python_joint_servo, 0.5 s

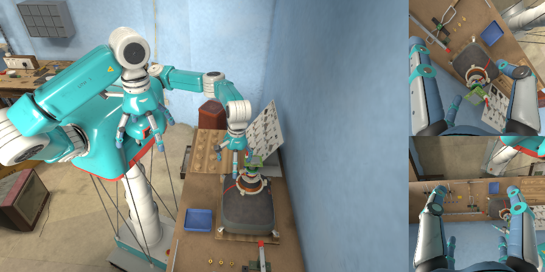R joints 134 68 -86 86 133 -114 -7, 365 -245 1418, 0 0 -100, 48 88 1, 126, tips 0 -73 123, 72 0 123, 0 72 123, -72 0 123. L joints 98 17 -66 54 -87 100 -101, 524 9 1157, -1 0 -100, -93 -36 1, 90, tips 0 51 123, 97 0 108, 0 -52 123, -96 0 109. Torso joints 534. Base. Camera 706 -630 1806, -33 70 -63, 91 42 -1
right.servo_j([2.330, 1.182, -1.494, 1.507, 2.315, -1.987, -0.131])
right.gripper.move(0.126)
right.move_thumb(0.000, -0.073, 0.123)
right.move_index(0.072, 0.000, 0.123)
right.move_middle(0.000, 0.072, 0.123)
right.move_ring(-0.072, 0.000, 0.123)
left.servo_j([1.717, 0.296, -1.145, 0.944, -1.525, 1.750, -1.770])
left.gripper.move(0.090)
left.move_thumb(0.000, 0.051, 0.123)
left.move_index(0.097, 0.000, 0.108)
left.move_middle(0.000, -0.052, 0.123)
left.move_ring(-0.096, 0.000, 0.109)
torso.move(0.534)
base.move(0.000, 0.000, 0.000)

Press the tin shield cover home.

finish()
